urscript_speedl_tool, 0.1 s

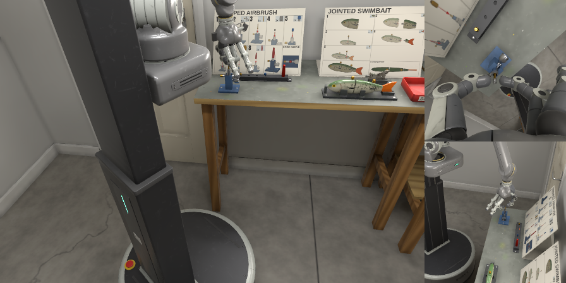R 35 532 1208, 3 100 3, 47 2 -88, 15, tips 0 -20 158, 30 123 158, 0 18 160, -30 121 160. Base. Camera 1471, -4 62 79, 100 7 0

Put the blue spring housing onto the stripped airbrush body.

speedl(in_tool([0.000, 0.000, 0.000, 0.00, 0.00, 0.00]), a=5)
rq_move(231)
set_thumb([0.000, 0.000, 0.000])
set_index([0.000, 0.000, 0.000])
set_middle([0.000, 0.000, 0.000])
set_ring([0.000, 0.000, 0.000])
set_base([0.000, 0.000, 0.00])
